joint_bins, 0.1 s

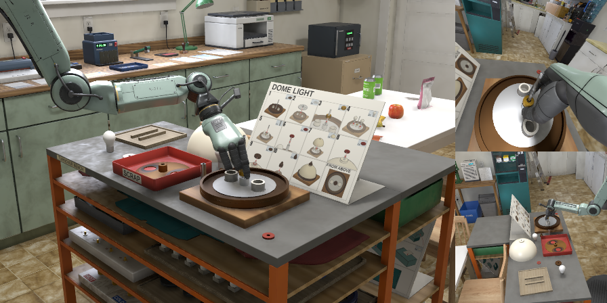R joints 3 15 79 -38 -79 101, 649 -156 93, 33 -3 -94, -9 -100 0, 22, tips 19 28 148, 20 85 150, 8 52 89, -14 48 79. Torso joints 836. Base. Camera 148 -1456 606, 32 90 -31, 94 -33 -1

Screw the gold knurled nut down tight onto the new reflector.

134 122 136 139 142 101 48 128 128 128 128 128 128 128 128 128 128 128 128 128 128 128 128
